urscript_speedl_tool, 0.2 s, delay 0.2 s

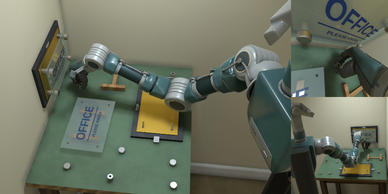R -244 1021 1016, 1 100 0, -75 0 66, 10, tips 15 31 124, 25 56 126, 6 56 125, -9 41 58, -21 40 53. Base. Camera 1919, 1 73 68, 100 -1 0

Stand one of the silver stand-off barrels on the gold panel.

speedl(in_tool([0.031, -0.167, -0.015, 0.00, 0.01, -1.77]), a=5)
rq_move(255)
set_thumb([-0.001, 0.011, -0.001])
set_index([-0.004, -0.009, -0.005])
set_middle([-0.004, -0.005, -0.002])
set_ring([-0.004, 0.005, -0.006])
set_little([0.000, 0.000, 0.000])
set_base([0.000, 0.000, 0.00])
